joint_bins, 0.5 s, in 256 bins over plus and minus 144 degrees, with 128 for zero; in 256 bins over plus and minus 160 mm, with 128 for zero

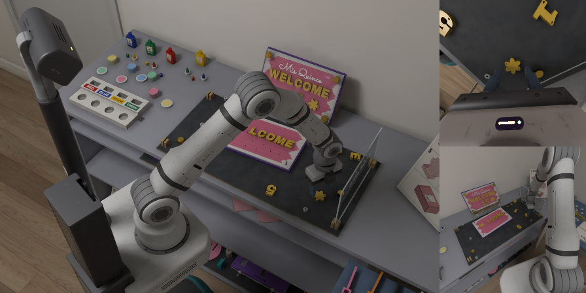R joints 17 44 103 0 34 84, 576 -158 54, 0 0 -100, 98 -19 0, 52. Torso joints 533. Base. Camera -318 -828 1487, 40 54 -74, 77 -63 -5

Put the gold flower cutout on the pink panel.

128 129 128 128 127 128 120 128 128 128 128
